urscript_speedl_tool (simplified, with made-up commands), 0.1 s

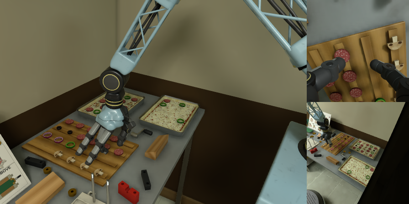R -113 552 680, -3 100 -1, -68 -3 -73, 45, tips 0 -35 176, 30 124 157, 0 33 178, -30 124 157. Camera 1515, 4 46 89, 100 -8 0

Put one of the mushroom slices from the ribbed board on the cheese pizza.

speedl(in_tool([0.055, 0.191, 0.035, 0.01, 0.02, -0.25]), a=5)
rq_move(180)
set_thumb([0.000, 0.000, 0.000])
set_index([0.000, 0.000, 0.000])
set_middle([0.000, 0.000, 0.000])
set_ring([0.000, 0.000, 0.000])
